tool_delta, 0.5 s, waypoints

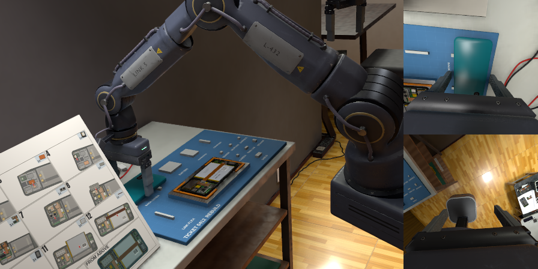R 375 292 1320, 0 100 0, 82 0 57, 110. L -217 521 960, 0 100 0, -84 0 54, 90. Base. Camera 557, -4 39 92, 99 10 0

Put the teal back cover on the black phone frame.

R500500500500500500500 L500500506499500500492
